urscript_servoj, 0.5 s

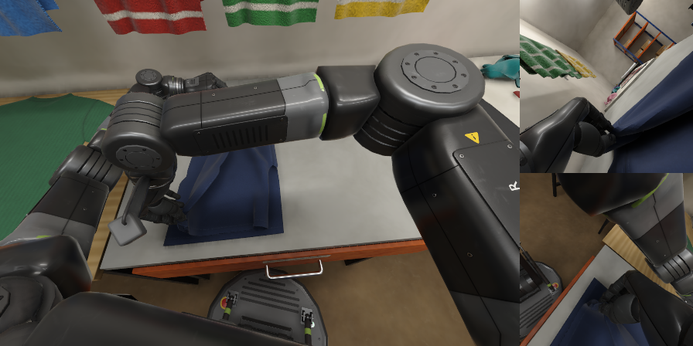R joints 108 -17 -89 94 98 -68 4, 241 220 258, 8 -28 -96, -29 91 -29, 0, tips 16 43 124, 21 55 127, 3 52 127, -13 47 122, -28 49 110. L joints 66 39 -41 52 130 -71 -92, 648 242 229, 33 -58 -75, -12 76 -64, 0, tips 16 -36 125, 21 -51 126, 2 -49 125, -13 -47 121, -27 -49 110. Torso joints 192. Base. Head 11 49. Camera 143 19 631, 53 13 -84, 20 -98 -3
servoj([1.8829, -0.2957, -1.5491, 1.6407, 1.7056, -1.1838, 0.0671]) # right
rq_move(255) # right
set_thumb([0.016, 0.043, 0.124]) # right
set_index([0.021, 0.055, 0.127]) # right
set_middle([0.003, 0.052, 0.127]) # right
set_ring([-0.013, 0.047, 0.122]) # right
set_little([-0.028, 0.049, 0.110]) # right
servoj([1.1458, 0.6872, -0.7080, 0.9058, 2.2660, -1.2386, -1.6070]) # left
rq_move(255) # left
set_thumb([0.016, -0.036, 0.125]) # left
set_index([0.021, -0.051, 0.126]) # left
set_middle([0.002, -0.049, 0.125]) # left
set_ring([-0.013, -0.047, 0.121]) # left
set_little([-0.027, -0.049, 0.110]) # left
set_torso([0.192])
set_base([0.000, 0.000, 0.0000])
set_head([0.1992, 0.8491])

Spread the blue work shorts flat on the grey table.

servoj([1.8564, -0.3499, -1.6017, 1.5979, 1.6737, -1.1791, 0.0690]) # right
set_thumb([0.020, 0.082, 0.101]) # right
set_index([0.019, 0.028, 0.114]) # right
set_middle([0.005, 0.037, 0.119]) # right
set_little([-0.028, 0.050, 0.110]) # right
servoj([1.1508, 0.6530, -0.6923, 0.8190, 2.2927, -1.2982, -1.6499]) # left
set_thumb([0.021, -0.078, 0.102]) # left
set_index([0.018, -0.025, 0.113]) # left
set_middle([0.005, -0.039, 0.120]) # left
set_ring([-0.013, -0.048, 0.121]) # left
set_base([0.000, 0.000, -0.0002])
set_head([0.1989, 0.8475])
